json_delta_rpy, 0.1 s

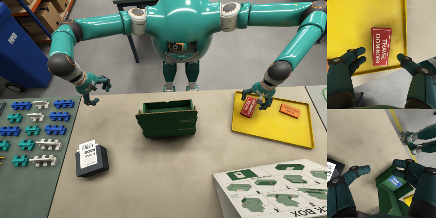R 499 -359 207, -15 10 -98, -83 52 18, 44, tips 0 -31 130, 12 30 131, -12 30 131. L 456 352 66, -1 0 -100, -49 -87 0, 71, tips 0 45 145, 12 -44 146, -12 -44 147. Base. Camera 862 -14 785, -45 -10 -89, -5 100 -9

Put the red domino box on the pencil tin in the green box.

{"left": {"position": {"x": -0.4, "y": 0.0, "z": -12.9}}}
